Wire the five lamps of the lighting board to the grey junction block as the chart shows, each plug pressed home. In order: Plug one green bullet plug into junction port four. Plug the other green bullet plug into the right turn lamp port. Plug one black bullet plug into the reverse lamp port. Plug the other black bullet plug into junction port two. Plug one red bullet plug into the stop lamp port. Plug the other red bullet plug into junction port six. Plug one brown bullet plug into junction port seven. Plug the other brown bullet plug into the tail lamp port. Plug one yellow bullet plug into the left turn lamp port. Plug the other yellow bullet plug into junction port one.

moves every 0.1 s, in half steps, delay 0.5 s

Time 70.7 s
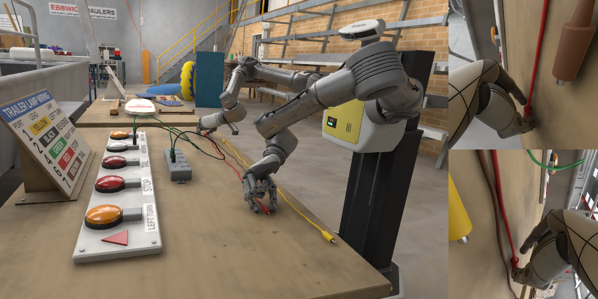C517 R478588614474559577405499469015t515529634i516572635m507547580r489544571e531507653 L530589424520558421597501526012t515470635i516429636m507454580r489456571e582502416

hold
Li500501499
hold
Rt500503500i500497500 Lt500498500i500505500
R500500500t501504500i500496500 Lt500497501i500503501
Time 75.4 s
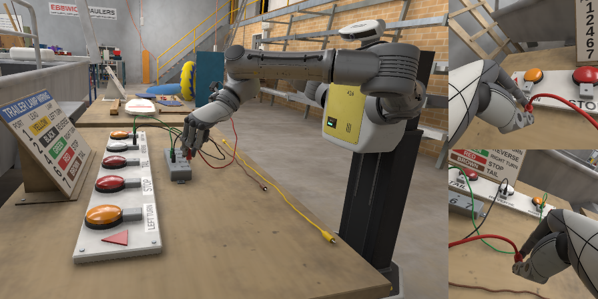C517 R495561568496596473400495496002t516537635i517561636m507549568r489546560e545499666 L477557433468595508555512583001t516463635i520439636m507451568r489453560e586503413

R519504458482502499500 L457530506509494511500t506480493i500521491
R514502473488502498500 L473518507t506480493
Rt502511497 L490504505t506480493
Lt506482494i498519492
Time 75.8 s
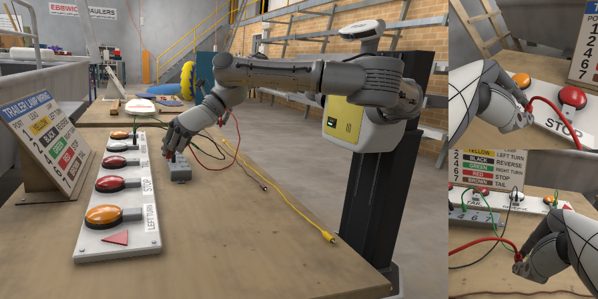C517 R500562556498587451400498501002t516537635i518561636m507549568r489546560e542502664 L463560435452585520544504590001t516463635i521439636m507451568r489453560e579510416

Lt506488496i497513495
Lt505490497i499510496
Lt505489497
Lt505489497
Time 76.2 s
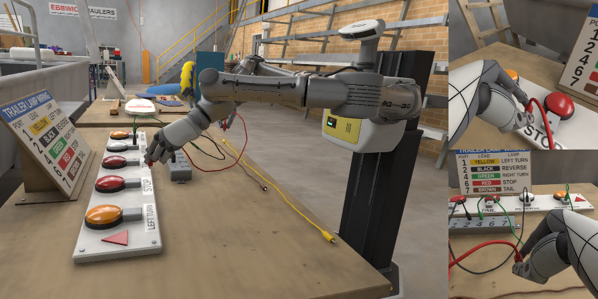C517 R503563547498580441400500503003t516536635i517561636m507549568r489546560e538505661 L455565437446581524540500592001t516462635i522439636m507451568r489453560e575515420

Lt505489497
R502498501 Lt505489497
Lt505489497
Lt505489497
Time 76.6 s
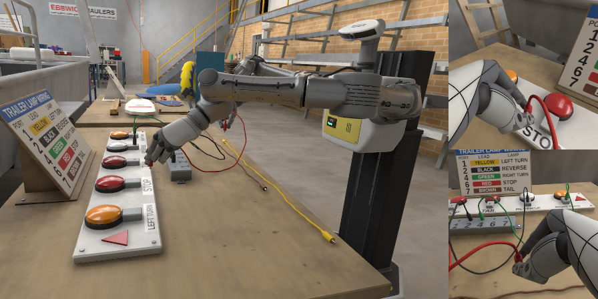C517 R503563548498580441400500503003t516536635i517561636m507549568r489546560e539505661 L455565437445580523540501591002t516463635i517439636m507451568r489453560e575515420

Lt505489497
L502498501502500501500t505489497
Lt505489497
Lt505489497
Lt505489497
L500498500t505487496i502512496
L488502507t505485495i502514495
